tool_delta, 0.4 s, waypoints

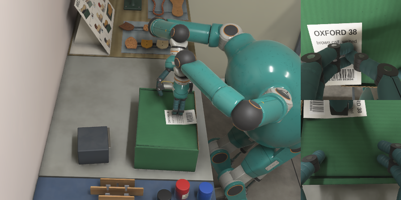R 144 1099 1276, -8 78 -62, -99 -11 -1, 80, tips 0 -49 145, 12 48 147, -12 49 146. L 156 1104 1183, -3 100 0, 3 1 100, 0, tips 0 1 143, 12 -4 145, -12 -4 145. Base. Camera 1231, 3 67 75, 100 -5 0

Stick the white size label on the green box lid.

R496500505500499499499t500499500i500500500m500498501 L474505502500499500500t500481488i500516493m500516492 B500500500
